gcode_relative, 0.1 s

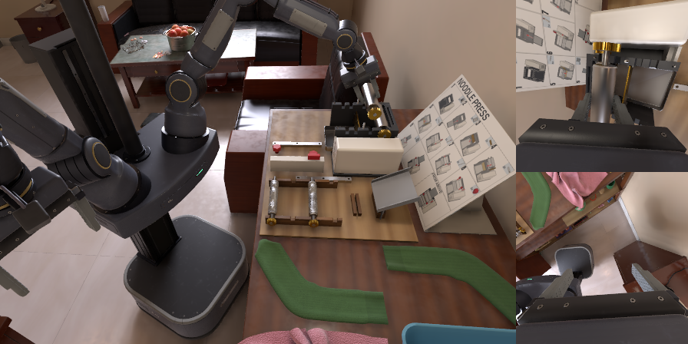R 363 -405 394, 0 0 -100, 0 -100 0, 110. L 568 502 212, 41 19 -89, -80 -38 -46, 39. Base. Camera 766 -461 786, -41 59 -69, 85 52 -6

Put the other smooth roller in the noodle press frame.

T1 G91 G1 X0.2 Y0.4 Z0.1
T2 G91 G1 X0.4 Y0.8 Z-12.6 A0.3 B-0.4 C0.0 S27.1
